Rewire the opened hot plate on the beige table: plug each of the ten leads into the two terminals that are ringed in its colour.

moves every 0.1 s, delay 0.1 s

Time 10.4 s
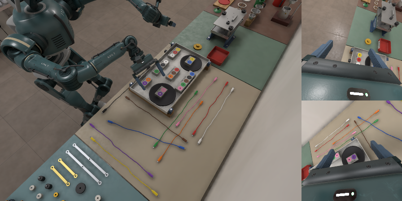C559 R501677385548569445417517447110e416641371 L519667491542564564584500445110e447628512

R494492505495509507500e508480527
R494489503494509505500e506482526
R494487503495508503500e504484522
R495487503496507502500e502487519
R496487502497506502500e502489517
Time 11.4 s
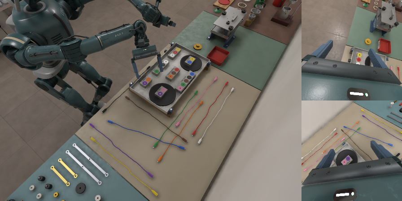C559 R496667389525564428405500468110e419628389 L519667491542564564584500445110e447628512

hold
hold
hold
B502501499
B507504495
B515508490
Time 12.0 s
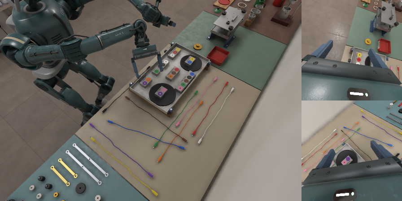C559 R496666388524564427405500469110e420629389 L519666490542564564584500445110e449628512

B524513485
B532517480
B539520475
B545523471
B550526468
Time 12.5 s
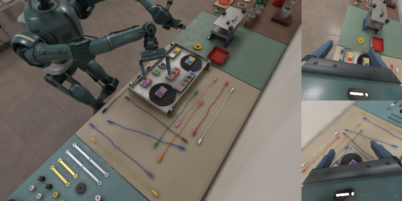C559 R508666382519564426403500476110e434628388 L539666482547564561579500439110e473628508

B554528465
B557529463
B559529462
B560530461
B560530461
